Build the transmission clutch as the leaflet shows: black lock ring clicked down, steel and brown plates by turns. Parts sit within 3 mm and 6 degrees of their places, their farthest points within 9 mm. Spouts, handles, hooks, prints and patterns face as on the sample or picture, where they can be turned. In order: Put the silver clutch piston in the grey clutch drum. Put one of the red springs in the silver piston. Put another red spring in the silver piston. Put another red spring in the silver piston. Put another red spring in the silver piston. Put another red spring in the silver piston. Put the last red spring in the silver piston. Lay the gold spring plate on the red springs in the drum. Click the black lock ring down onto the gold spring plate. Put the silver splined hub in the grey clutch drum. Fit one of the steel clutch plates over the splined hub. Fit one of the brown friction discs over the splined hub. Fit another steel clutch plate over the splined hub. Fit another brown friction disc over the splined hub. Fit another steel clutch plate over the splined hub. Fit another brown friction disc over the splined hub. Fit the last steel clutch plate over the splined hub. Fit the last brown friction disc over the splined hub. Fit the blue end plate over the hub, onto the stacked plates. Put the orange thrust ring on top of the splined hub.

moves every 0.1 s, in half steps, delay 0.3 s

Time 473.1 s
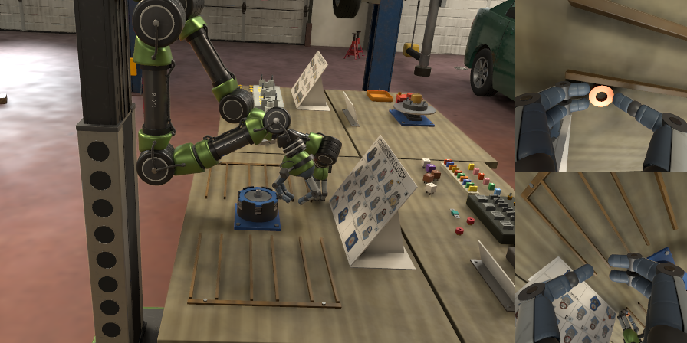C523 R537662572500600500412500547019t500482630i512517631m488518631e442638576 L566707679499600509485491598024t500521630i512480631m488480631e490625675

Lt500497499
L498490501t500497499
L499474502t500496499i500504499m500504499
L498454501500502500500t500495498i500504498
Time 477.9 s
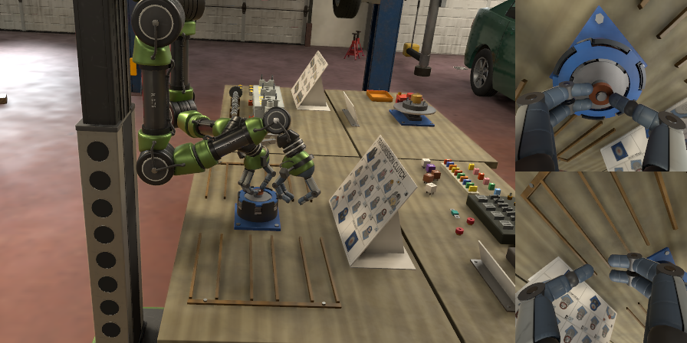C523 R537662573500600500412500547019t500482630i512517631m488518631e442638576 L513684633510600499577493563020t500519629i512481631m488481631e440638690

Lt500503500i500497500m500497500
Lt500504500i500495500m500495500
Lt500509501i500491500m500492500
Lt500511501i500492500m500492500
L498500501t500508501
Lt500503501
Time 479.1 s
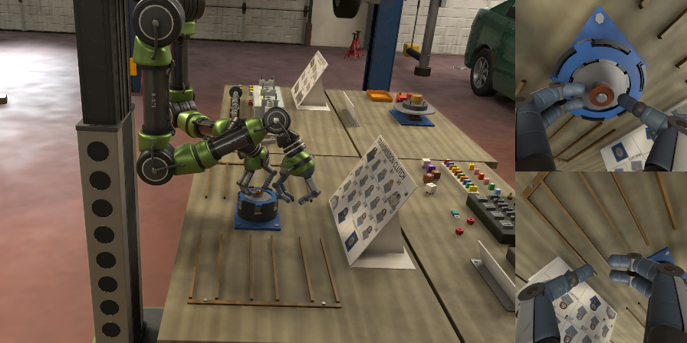C523 R537662572500600500412500547019t500482630i512517631m488518631e442638576 L513684633510600499577493563042t500530630i512471631m488471631e440638690

L464414542m500492508
L456408550t500507503i500495503m500495503
L455408554
L458416550t500503501
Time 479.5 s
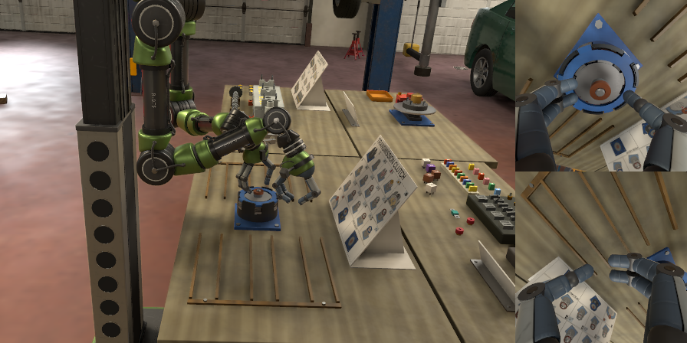C523 R537662572500600500412500547019t500482630i512517631m488518631e442638576 L511677635510600499577493563068t500542642i512457643m488457643e439638691

L465430543
L472448533
L479462523
L487478512
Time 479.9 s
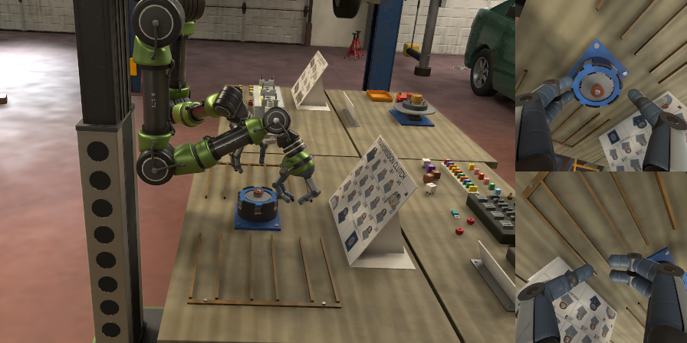C523 R537662573500600500412500547019t500482630i512517631m488518631e442638576 L504662644510599499577493563079t500548645i512452646m488453646e434637697

hold
hold
hold
hold
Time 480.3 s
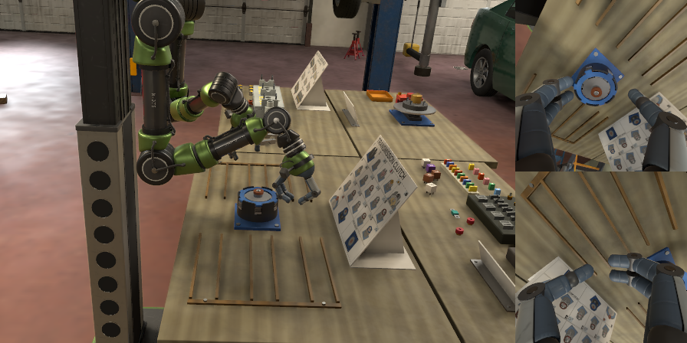C523 R537662573500600500412500547019t500482630i512517631m488518631e442638576 L500654649510600499577493563079t500549646i512452646m488452646e432637699

hold
hold
hold
hold
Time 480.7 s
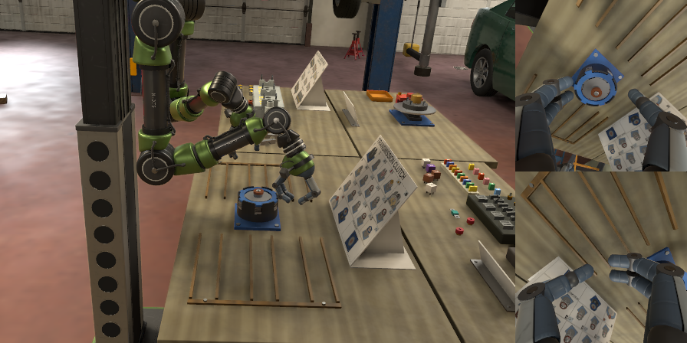C523 R537662573500600500412500547019t500482630i512517631m488518631e442638576 L500654649510600499577493563079t500549646i512452646m488452646e432637699

hold
hold
hold
hold
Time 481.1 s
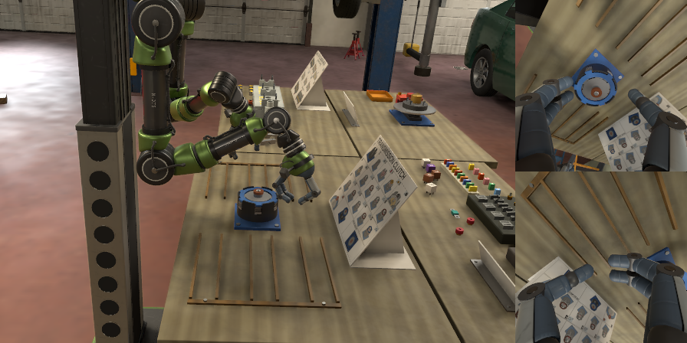C523 R537662573500600500412500547019t500482630i512517631m488518631e442638576 L500654649510600499577493563079t500549646i512452646m488452646e432637699

done
